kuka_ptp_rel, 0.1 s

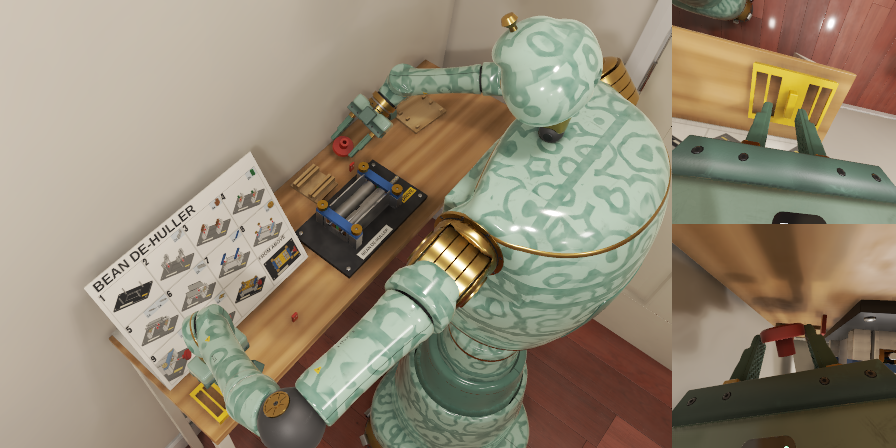R joints 46 32 -60 65 124 -54 95, 536 -119 42, 22 79 -58, -95 4 -30, 52. L joints 16 85 -43 102 98 -72 -143, 318 502 63, 0 0 -100, 0 100 0, 31. Torso joints 434. Base. Camera -138 708 1286, 36 -42 -83, -76 -65 0

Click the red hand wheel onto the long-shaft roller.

R: PTP_REL {A1 0.76, A2 1.14, A3 -0.53, A4 3.15, A5 -3.85, A6 -0.17, A7 -3.55}
R: GRIP(43.5)
L: PTP_REL {A1 -0.03, A2 0.08, A3 -0.02, A4 0.10, A5 -0.03, A6 0.08, A7 0.04}
